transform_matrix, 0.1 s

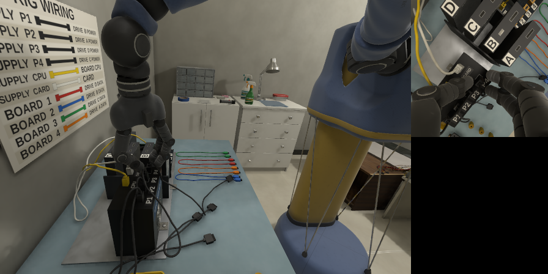R 384 -1004 980, -17 4 -98, -60 79 13, 23, tips 0 -24 176, 15 22 178, -15 22 178. Base. Camera 787 -902 1231, -91 9 -41, 7 100 7
matrix: -0.785 -0.595 -0.170 0.384 -0.609 0.793 0.036 -1.004 0.113 0.132 -0.985 0.980; gripper: 0.023; thumb: 0.000 -0.024 0.176; index: 0.015 0.022 0.178; middle: -0.015 0.022 0.178
base: 0.000 0.000 0.000

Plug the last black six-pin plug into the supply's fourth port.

gripper: 0.021; thumb: 0.000 -0.021 0.177; index: 0.015 0.020 0.178; middle: -0.015 0.020 0.178
